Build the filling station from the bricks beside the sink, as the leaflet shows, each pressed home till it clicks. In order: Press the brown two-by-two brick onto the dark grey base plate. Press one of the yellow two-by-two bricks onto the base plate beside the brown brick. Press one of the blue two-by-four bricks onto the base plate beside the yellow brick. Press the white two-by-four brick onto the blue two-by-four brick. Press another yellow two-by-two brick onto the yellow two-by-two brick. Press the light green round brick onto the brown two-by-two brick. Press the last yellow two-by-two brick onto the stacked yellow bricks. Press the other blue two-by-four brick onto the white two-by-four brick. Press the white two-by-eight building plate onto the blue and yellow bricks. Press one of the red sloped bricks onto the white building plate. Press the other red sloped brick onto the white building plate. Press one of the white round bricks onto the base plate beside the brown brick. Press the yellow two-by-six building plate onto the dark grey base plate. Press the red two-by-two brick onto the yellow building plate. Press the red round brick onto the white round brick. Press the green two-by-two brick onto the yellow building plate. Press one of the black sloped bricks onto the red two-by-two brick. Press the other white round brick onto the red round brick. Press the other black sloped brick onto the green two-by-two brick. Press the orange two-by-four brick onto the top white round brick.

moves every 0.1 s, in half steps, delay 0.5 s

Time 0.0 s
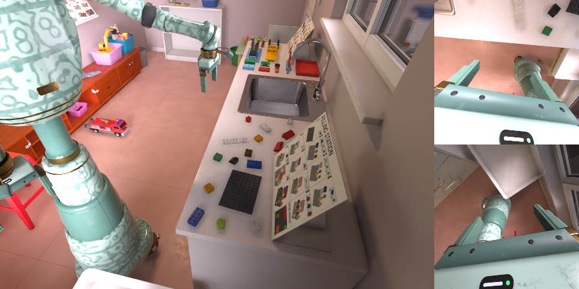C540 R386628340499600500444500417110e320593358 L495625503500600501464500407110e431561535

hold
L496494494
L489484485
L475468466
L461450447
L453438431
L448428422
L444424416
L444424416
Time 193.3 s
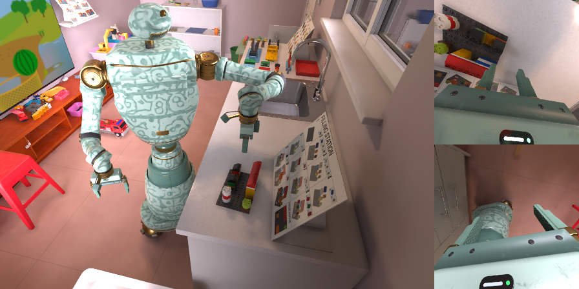C540 R390717425500600500402500479110e353684482 L535659443500600499508501600048e569617505

L599504580502468501505
L606504572500468500500
L610502565500468500500
L611502561501468498500e482494542
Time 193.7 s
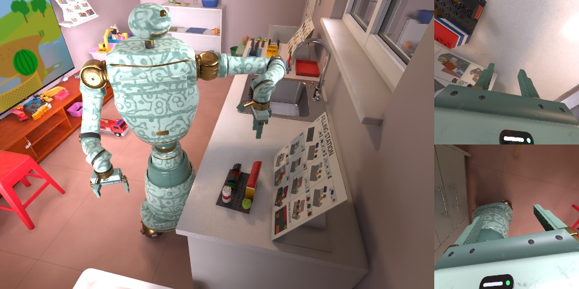C540 R390717425500600500402500479110e353684482 L549659463500600499487501599051e571611528

L614502560501468498500
L614502560501470498500
L612504559501470498500
L612504559501472498500
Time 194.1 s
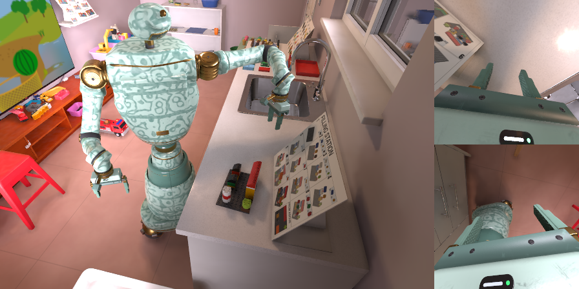C540 R390717425500600500402500479110e353684482 L571660480499600500464500593056e566603550

L612506559501474498500e510514482
L603514554501476498500
L593528547501480498500
L573548537501484498500
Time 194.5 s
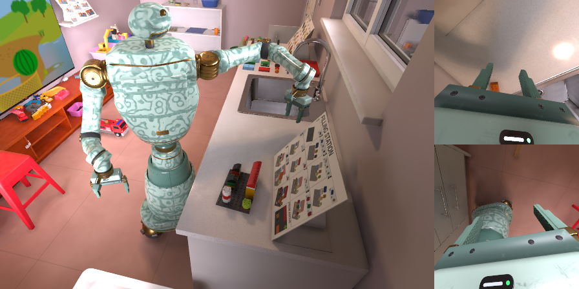C540 R390717425499600500402500479110e353684482 L596660493499600500443500582056e563602557

L550562525501486498500
L526560511502490496500
L510548502
L501530498
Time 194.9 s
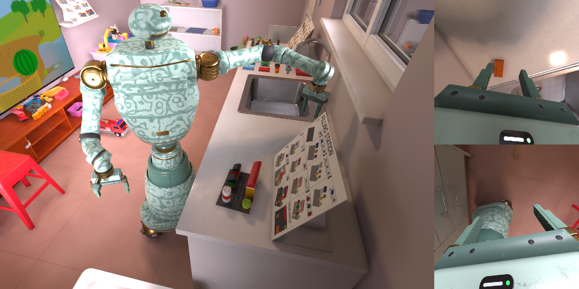C540 R390717425499600500402500479110e352684482 L620663506499600499428500569056e565604554

L499512497500500500500
hold
hold
hold
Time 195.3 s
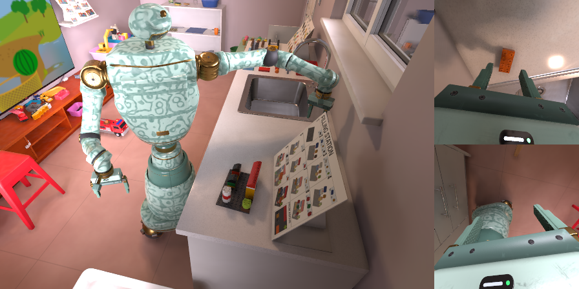C540 R390717425499600500402499479110e352684482 L629675511500600500422500562056e568607547

L498520499500500500491
L498542499500498500500
L498544499
L500536500
L499520502
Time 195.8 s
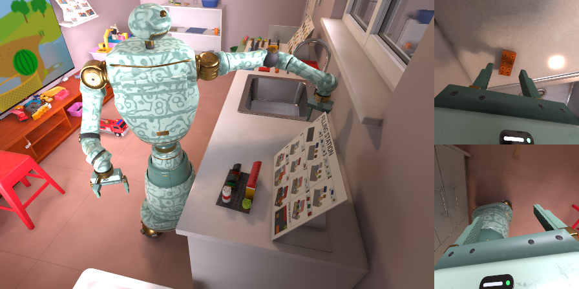C540 R390717425499600500402499479110e352684482 L629678510500600500422500562056e568608546

L499508502
hold
hold
hold
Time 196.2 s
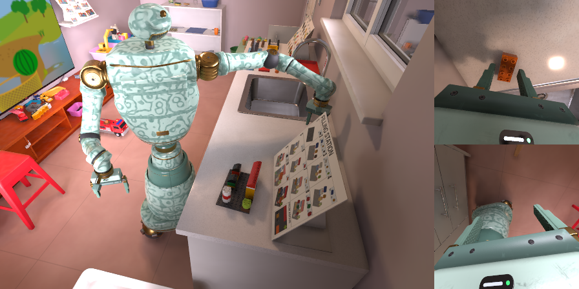C540 R390717425499600500402499479110e352684482 L629685510500600500421500562047e569609544

L498498499500500500460
L498498499500500500460
L500498500500500500467
hold
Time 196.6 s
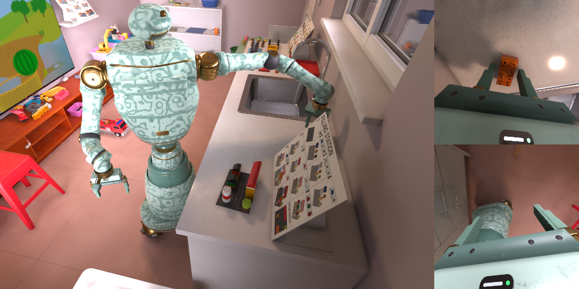C540 R390717425499600500402499479110e352684482 L629688510500600500421500562047e569610543

L494488498
L483464495
L456454486500508500500
L419460471500522500500e479478556
L392472462500534500500e476480557
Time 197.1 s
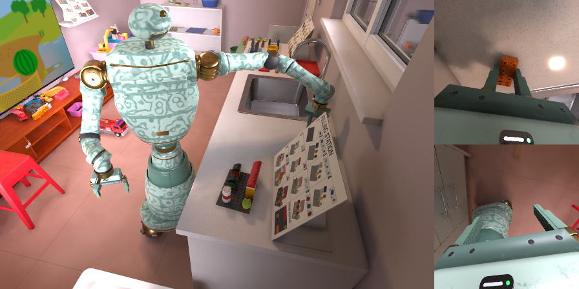C540 R390717425499600500402499479110e352684482 L629688510500600500421500562030e569610543

L385484459499542502500e480484544
L381492457499546502500e483486532
L381494457501550503500e490494518
L381494457501554503500
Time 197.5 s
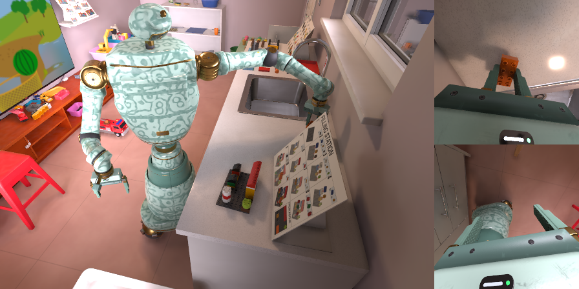C540 R390717425499600500402499479110e352684482 L624682509500600500423500564030e567607548

L381494457498556504500
L379496457498558504500
L379494457501560503500
L381494457502562501500e517516468
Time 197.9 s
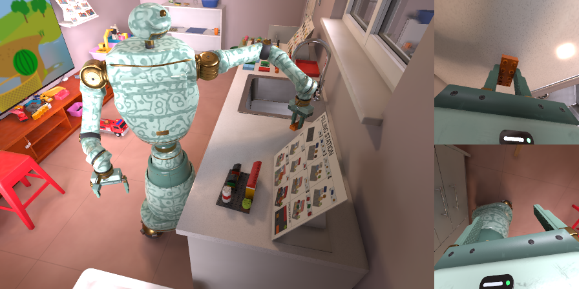C540 R390717425499600500402499479110e352684482 L600677500502600500445501583030e563603559

L383494458500564500500e520522456
L384494456499564502500
L385494453501564503500
L394492441501564503500
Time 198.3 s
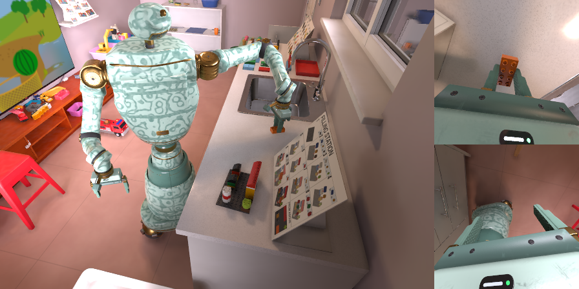C540 R390717425499600500402499479110e353684482 L575676490501600499483501599030e562602559

L408488425500564500500
L424484408500564500500e512540360
L442480394500562500500e497530360
L459478385500562500500
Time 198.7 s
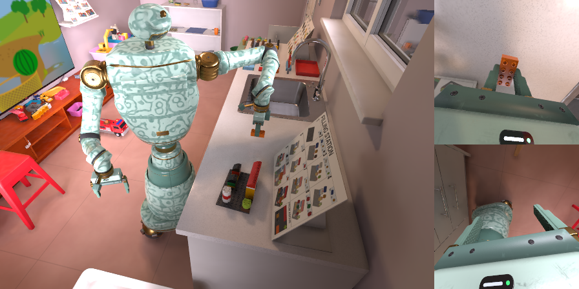C540 R390717425499600500402499479110e352684482 L549675481501600500530500595030e567606550

L468478383499562502500
L475478382497560501500
L478476381498556499500
L479476379498554499500
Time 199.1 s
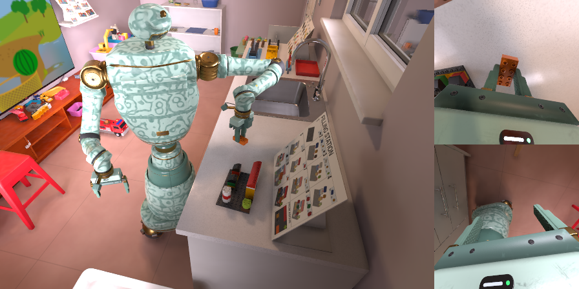C540 R390717425499600500402499479110e352684482 L529673465500600500572499570030e571615523

L479476379496550498500
L478480385496546498500
L479484388498542499500
L483498404497534501500
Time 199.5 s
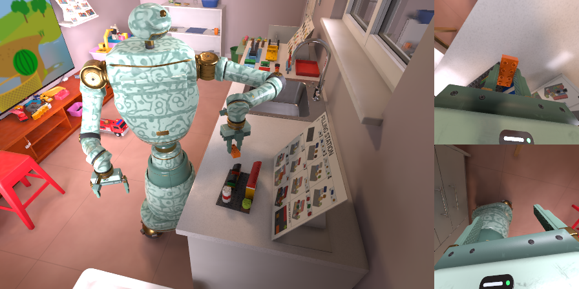C540 R390717425499600500402499479110e352684482 L521668439500600501595500530030e566619495

L489520426496528500500
L497534455496520498500
L501536481
L503528497
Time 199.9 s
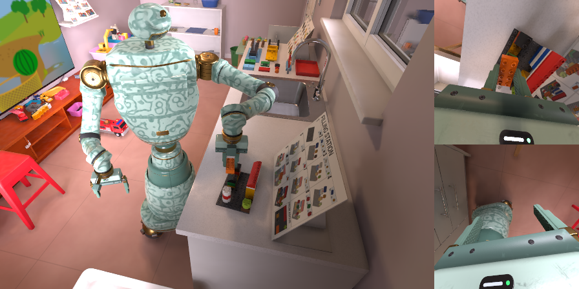C540 R390717425499600500402499479110e352684482 L516663413500600501600500491030e552620473

hold
L502502501
L500500500500500500500
hold
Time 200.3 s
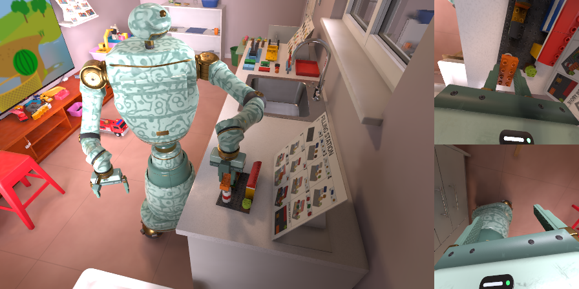C540 R390717425499600500402499479110e352684482 L513666397500600501595500469030e540623462

hold
hold
hold
hold
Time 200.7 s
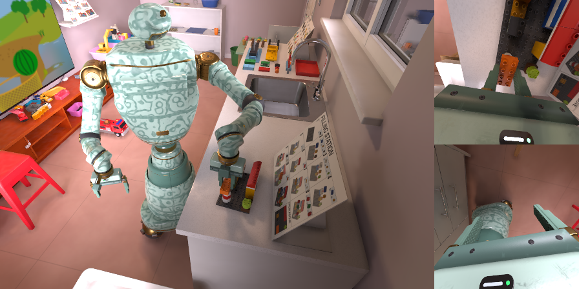C540 R390717425499600500402499479110e352684482 L513670396500600500595500469030e539626462

L503502503
L504506506
L502508505
L501510503
L502512501
L500514500
L500518500
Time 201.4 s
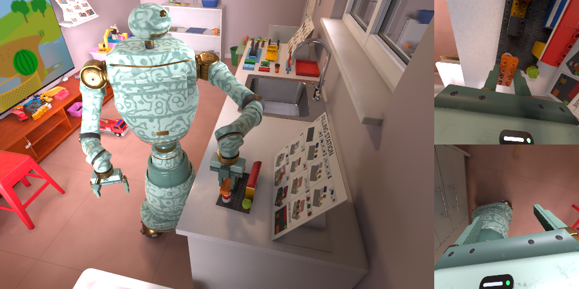C540 R390717425499600500402500479110e352684482 L513670396500600500595500468030e540626462

L500522500
L500520500
hold
hold
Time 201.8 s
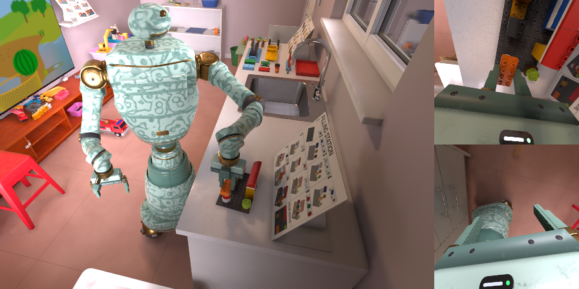C540 R390717425499600500402500479110e352684482 L514672397500600500595500469030e540627463

L499510502
L499502502502500501511
L499500502
L499500502500500500500
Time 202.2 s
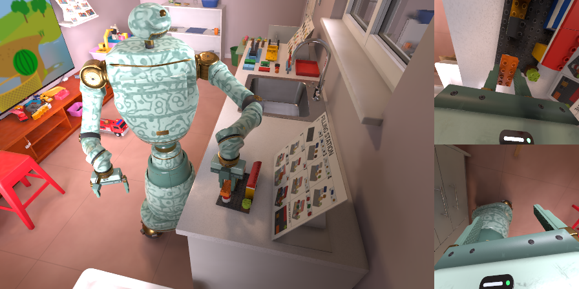C540 R390717425499600500402500479110e353684482 L514673397500600500595500468030e540628463

hold
hold
hold
hold
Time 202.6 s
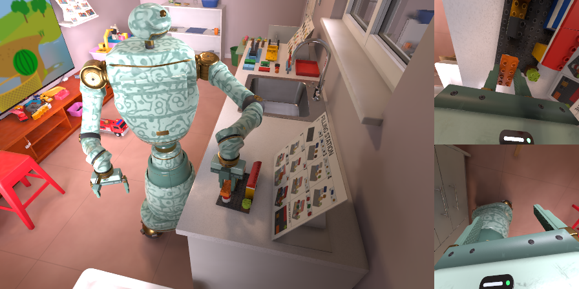C540 R390717425499600500402500479110e353684482 L514673397500600500595500468030e540628463

hold
hold
hold
L499474502
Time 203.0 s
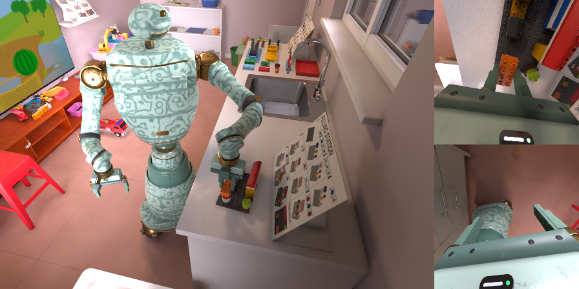C540 R390717425499600500402499479110e352684482 L514673397500600500595500468041e540628463

L497446503500500500520
L486422512
L472408521500500500533
L452414537
L431428552502500501520
L418450561
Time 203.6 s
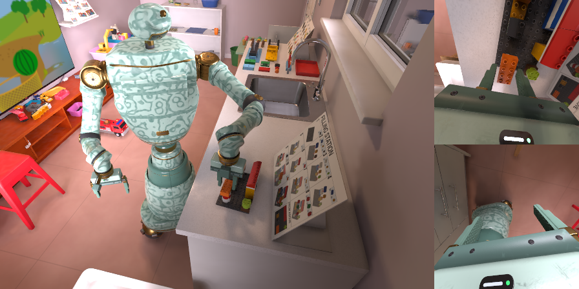C540 R390717425499600500402499479110e352684482 L513669397500600500595500468043e540626463

L415468564
L421478560
L431484552
L452490537
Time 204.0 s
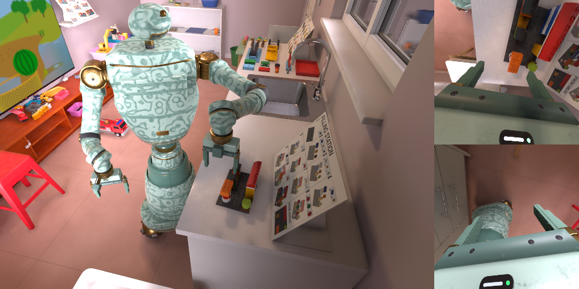C540 R390717425499600500402499479110e352684482 L505651403500600499595500468105e542615462

L472494521
L488496508500500500500
hold
hold
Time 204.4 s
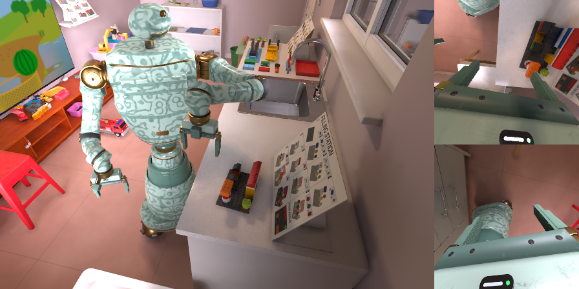C540 R390717425499600500402500479110e352684482 L488644415500600499595500468110e541606462

hold
hold
hold
hold
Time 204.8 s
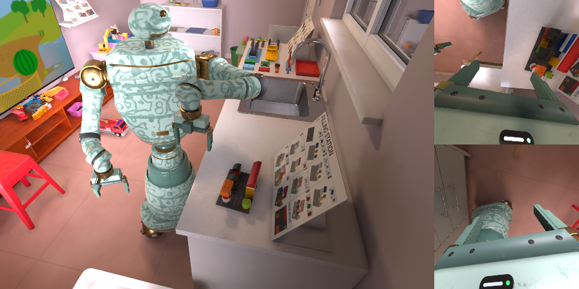C540 R390717425499600500402499479110e352684482 L483643419500600500595500468110e539604461

hold
hold
hold
hold
